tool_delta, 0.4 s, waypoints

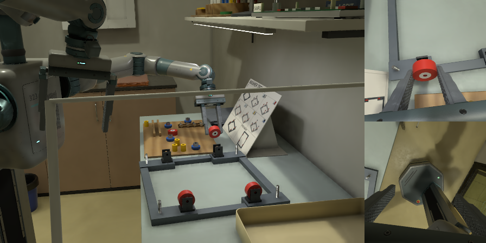R -256 238 779, -20 98 3, -91 -18 -36, 128. L 120 475 1407, 9 86 -50, -98 -1 -20, 49. Base. Camera 594, -1 29 96, 100 3 0

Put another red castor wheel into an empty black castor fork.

R500500500 L520494529501518500490 B500500500
